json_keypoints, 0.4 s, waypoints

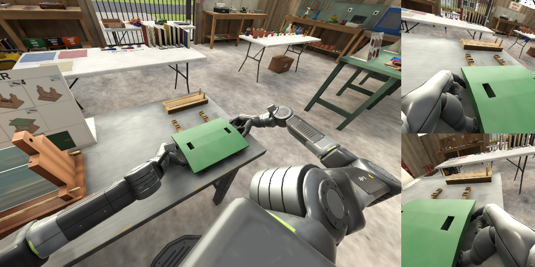R 289 -525 13, 19 71 -67, 96 -27 -1, 47, tips 14 5 123, 14 90 124, 6 44 75, -10 40 66, -21 39 60. L 357 -265 14, -19 -72 -67, -97 23 2, 48, tips 12 -4 123, 14 -90 124, 7 -43 74, -10 -40 66, -22 -39 59. Base. Head -46 42. Camera 98 -64 479, 45 -53 -72, -71 -70 7
{"right": {"points": [265.6, -610.5, 94.0, 256.3, -515.9, 13.5, 321.0, -534.1, 12.5], "thumb": [13.5, 4.5, 123.2], "index": [14.4, 89.9, 123.8], "middle": [5.9, 43.6, 74.6], "ring": [-10.0, 40.4, 66.0], "little": [-21.2, 39.2, 59.6]}, "left": {"points": [379.8, -179.1, 94.1, 324.4, -257.4, 14.3, 390.2, -273.1, 12.8], "thumb": [12.3, -4.0, 123.4], "index": [14.2, -89.8, 123.7], "middle": [6.5, -43.5, 74.4], "ring": [-9.8, -39.9, 65.8], "little": [-21.7, -39.5, 59.1]}, "base": [0.0, 0.0, 0.000], "head": [-0.800, 0.734]}

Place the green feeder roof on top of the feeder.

{"right": {"points": [267.8, -602.4, 93.0, 258.3, -507.6, 12.7, 322.8, -525.6, 11.8], "thumb": [15.2, 3.6, 123.2], "index": [16.3, 88.2, 124.3], "middle": [6.4, 43.6, 74.4], "ring": [-9.2, 39.9, 66.0], "little": [-20.5, 38.7, 59.7]}, "left": {"points": [376.4, -187.0, 94.3, 321.2, -265.3, 14.7, 386.4, -281.1, 13.3], "thumb": [14.4, -4.1, 123.4], "index": [16.0, -88.5, 124.4], "middle": [6.5, -43.5, 74.5], "ring": [-9.8, -40.3, 66.0], "little": [-20.7, -38.5, 60.1]}, "base": [0.2, 0.2, 0.000], "head": [-0.797, 0.734]}
